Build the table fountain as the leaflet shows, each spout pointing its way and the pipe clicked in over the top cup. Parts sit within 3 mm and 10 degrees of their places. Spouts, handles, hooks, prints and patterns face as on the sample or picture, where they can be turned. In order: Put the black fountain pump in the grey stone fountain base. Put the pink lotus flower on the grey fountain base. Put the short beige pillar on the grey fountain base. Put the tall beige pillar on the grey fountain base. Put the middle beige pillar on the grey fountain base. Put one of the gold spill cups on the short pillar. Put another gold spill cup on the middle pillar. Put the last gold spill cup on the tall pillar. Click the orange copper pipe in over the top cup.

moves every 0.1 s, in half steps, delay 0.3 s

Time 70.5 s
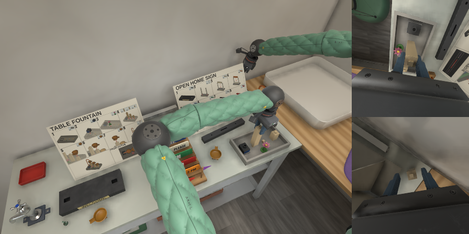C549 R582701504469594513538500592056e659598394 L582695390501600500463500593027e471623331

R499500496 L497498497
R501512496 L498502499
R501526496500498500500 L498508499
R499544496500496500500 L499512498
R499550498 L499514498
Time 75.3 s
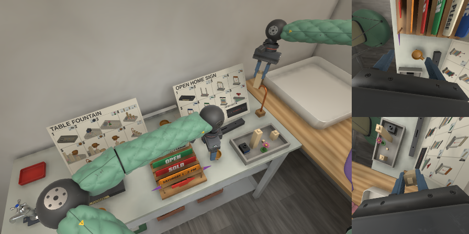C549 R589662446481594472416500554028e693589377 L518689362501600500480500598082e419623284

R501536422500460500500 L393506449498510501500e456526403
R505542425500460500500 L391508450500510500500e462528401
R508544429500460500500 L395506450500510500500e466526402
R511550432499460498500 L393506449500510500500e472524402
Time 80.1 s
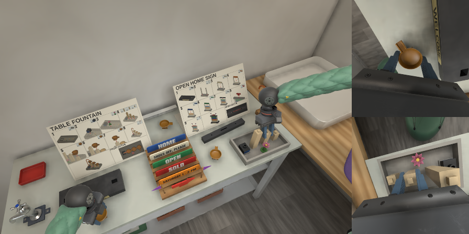C549 R598711394513594468407500463028e701605381 L401727309500600500516500599056e398651184

R504500499500500500515 L502484499
L504464499
L511434503
R504500499 L521410506
L540398515e495474526
R504496499 L559402524500498500500e493470540
R502484499 L579412534500496500500e491468553
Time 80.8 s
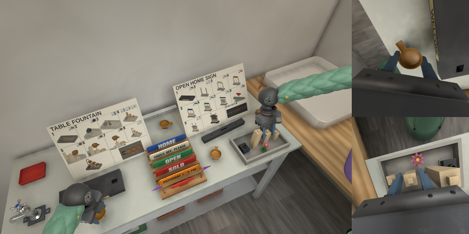C549 R597711394513594468407500463043e701605381 L401723309500600500516500599056e398651184

R502472499 L589430540500494500500e491472566
R502452499 L599448543500490500500e490472572
R502442499 L608460545500484500500
R502440512501496502500 L610470546500480500500
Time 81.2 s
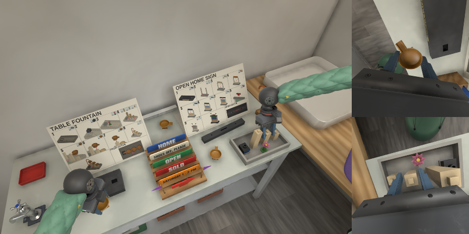C549 R598711394513594468407500463043e702605381 L412702314500600500515500599056e397645188

R502448529502492501500 L610476546500480500500
R508454541504482501500e490492503 L611482548499480498500e499474601
R516460545505470503500 L611484548499480498500e505470605
R525464547506464505500 L611482548502478499500
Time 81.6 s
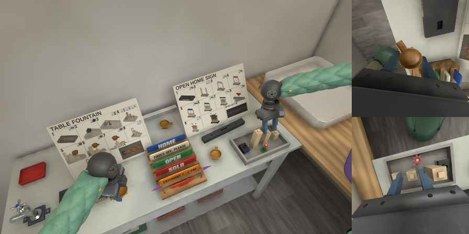C549 R598700395512594469407500463043e704602378 L433693323500600500505500600056e396640202

R528466546507462504503 L610482546502478499500
R531466547508460506500 L612482545500480500500e515476612
R533470546508460506500 L608482545500480500500e522472614
R535472548506460506500 L611482548502480499500e530472618
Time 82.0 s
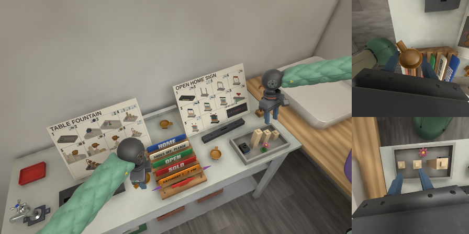C549 R600692404516595474416499446043e705601376 L456690334500600500490500599056e396634222

R535474548506462506500 L611482548501478498500e536476619
R534474544506462506500 L608484547499480498500e539476614
R536474543506460506500 L610482546500478500500e543476614
R536476543504460507500 L610484546502478499500e551478614
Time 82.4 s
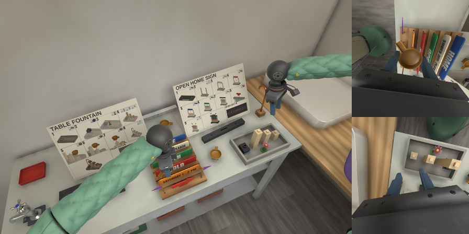C549 R606687413518597483432500427046e711603373 L476687342500600500477500597056e401628244

R538476543504460507500 L608482545502478499500e556478610
R538476543504462507500 L608482545500480500500e562478609
R538476543505460509500 L610482546500480500500e569478609
R536478543503460510500 L610482546501480498500e573480603
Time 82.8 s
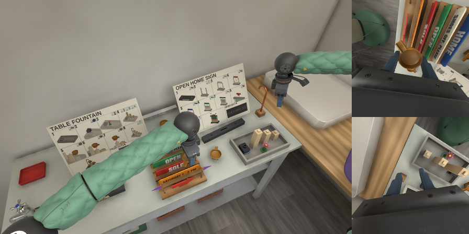C549 R614682424516598492458499409046e717607371 L501684353500600500460500592056e410622267

R537478541502460508500 L610482546501480498500
R537478539500462508500 L606482545502480499500
R536478541500460508500 L606482545502478499500
R537478541500462508500 L606484545500478500500e589484586
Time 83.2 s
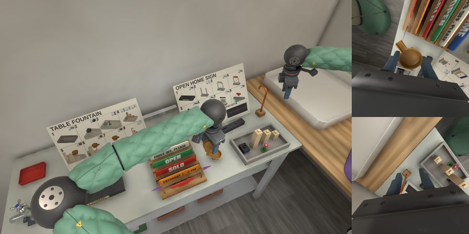C549 R622678434511599498485500401046e724613367 L524681363500600499447501585056e423616288

R537478539500462508500 L608484545500480500500e594482582
R537478539498464509500 L608482545502480499500e597488579
R537476541498466507500 L610480544502478499500e600490574
R539476540499476504500 L610482544501478498500e603494571
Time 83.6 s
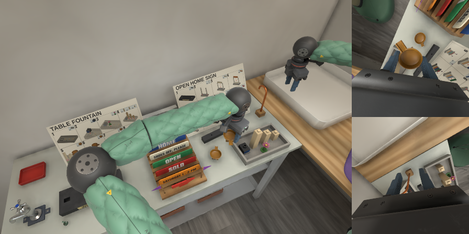C549 R630674443505600500513500401046e728617365 L546678373500600499435501576056e440611305

R537478539501488502500 L608484545501480498500e606496566
R530480529 L606488545502480499500
R518486519 L608494547502478499500
R509492508 L605510543502478499500
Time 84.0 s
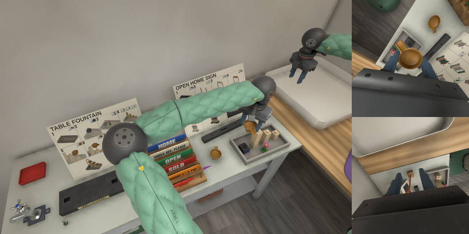C549 R639671452500600500535500406046e730620364 L569675383500600499424501565056e460607319

R502494499 L603526542500480500500
L591550537500482500500
L579570533502482499500
L558588524502484499500
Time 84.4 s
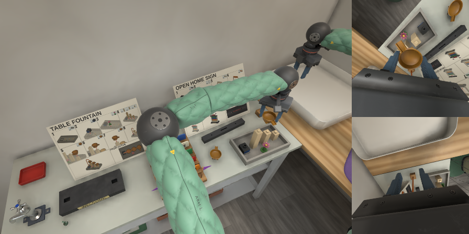C549 R643668457500600500536500407046e730619364 L591675393501600500415501553056e481606330

L540596515502488499500
R497496497500498500500 L521590508
L509576502
L502552499
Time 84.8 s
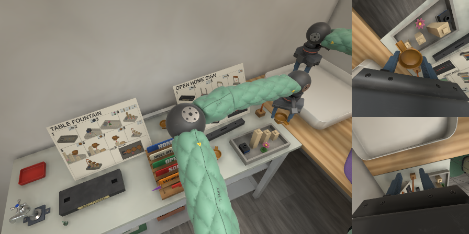C549 R643668457500600500536500407046e730619364 L608689401500600499409500542056e498613338

L501532498
L499512498
R501496496
hold
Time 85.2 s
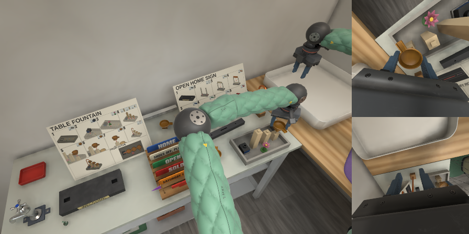C549 R643668457500600500537500407046e729619364 L611705402500600500408500540056e502622342

L499496496
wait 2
R498494494 L499496496
R496494493 L496496495
hold
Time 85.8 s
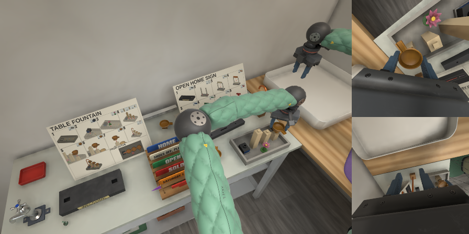C549 R643668457500600500537500407046e730619364 L611707402500600500408500540056e502623342

hold
hold
L499498496
L499502496
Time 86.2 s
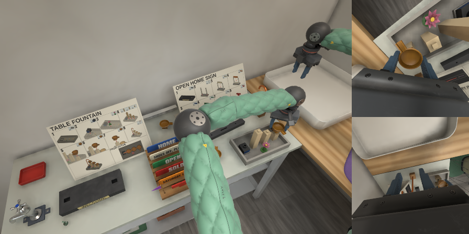C549 R643668457500600500537500407046e730619364 L611707402501600500408500540056e502623342

L499508496
L501512496
L499512496
L499514498e514516506
L499514498
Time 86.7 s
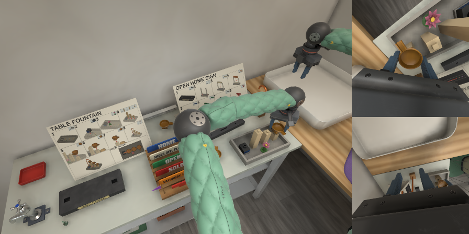C549 R643668457500600500537500407046e730619364 L611708402500600500408500540056e502623342

L499508498
L499500496
hold
hold
